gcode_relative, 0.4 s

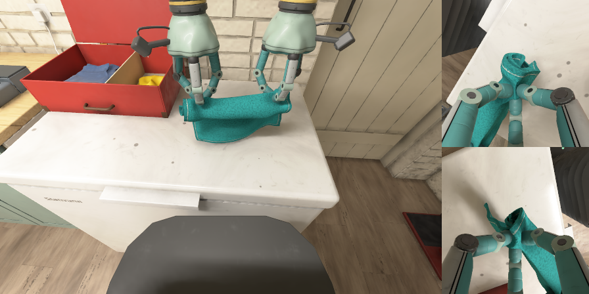R 467 -120 169, -11 3 -99, -56 82 8, 8, tips 0 -12 143, 11 8 143, -10 5 142. L 453 44 170, -10 -4 -99, 44 90 -8, 6, tips 0 10 143, 9 -6 143, -10 -5 144. Base. Head 0 48. Camera 105 0 401, 67 0 -75, 0 -100 0

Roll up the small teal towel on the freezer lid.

T1 G91 G1 X-15.8 Y1.8 Z0.1 A-0.8 B9.4 C0.0 S7.7
T1 M100 (thumb) 0.0 1.0 -0.1
T2 G91 G1 X-16.3 Y1.2 Z-0.1 A-1.0 B9.1 C-0.3 S12.3
